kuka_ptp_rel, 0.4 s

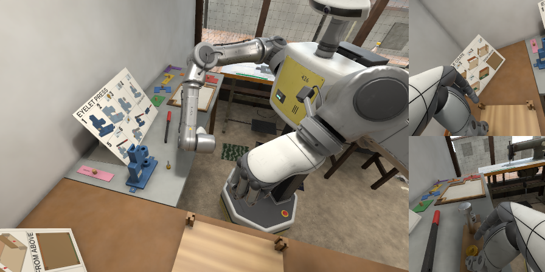R joints 97 12 -122 75 -79 99 49, 542 -121 50, 47 -53 -71, -75 -67 0, 19, tips 14 26 134, 16 76 135, 7 47 80, -11 43 71. L joints 45 86 -11 127 82 -91 51, 547 392 388, 0 0 -100, -100 0 0, 22, tips 14 -24 134, 16 -78 135, 7 -47 80, -11 -43 72. Torso joints 698. Base. Camera 714 541 712, -27 -67 -69, -95 31 7

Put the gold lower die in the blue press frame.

R: PTP_REL {A1 -1.00, A2 -0.20, A3 -0.58, A4 -1.24, A5 -0.65, A6 -0.57, A7 -0.70}
L: PTP_REL {A1 0.27, A2 -0.18, A3 -0.26, A4 -0.08, A5 -0.10, A6 -0.14, A7 0.02}
L: GRIP(22.5)
